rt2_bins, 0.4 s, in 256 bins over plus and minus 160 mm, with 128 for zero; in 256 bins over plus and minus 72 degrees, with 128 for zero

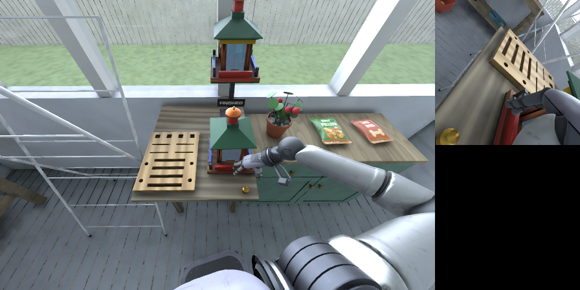R 377 -211 898, 0 0 -100, 50 87 0, 81, tips 13 -10 103, 20 88 105, 5 89 106, -8 34 55. Base. Head -15 51. Camera 123 -23 1439, 61 -17 -78, -27 -96 0

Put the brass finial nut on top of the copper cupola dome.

0 120 129 125 128 128 128 79 128 142 129 128 114 129 128 116 128 128 128 128 128 128 128 128 128
